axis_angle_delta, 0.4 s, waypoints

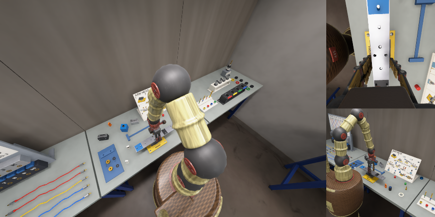R 396 -14 960, 0 0 -100, 100 1 0, 55. Base. Camera 41 150 1820, 52 -35 -78, -55 -84 0

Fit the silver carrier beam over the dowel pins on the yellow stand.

position: 0.0 0.1 -0.7; rotation: 0.03 0.31 -0.95 0.5; gripper: 4.5
base: 0.1 0.0 0.0
